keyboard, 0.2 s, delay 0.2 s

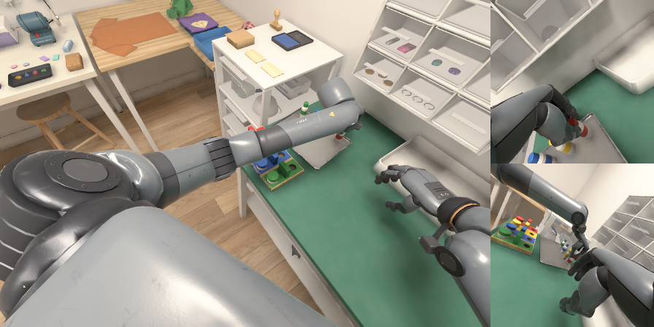R 355 475 233, -5 95 31, -13 -32 94, 44, tips 17 17 124, 26 77 125, 6 77 125, -15 77 121. L 341 531 501, 9 99 6, -82 10 -57, 10, tips 16 -32 124, 24 -58 126, 6 -59 124, -13 -42 57. Base. Camera 610, 0 83 56, 100 0 0

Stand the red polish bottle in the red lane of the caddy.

L> a14 r10 s7 x10
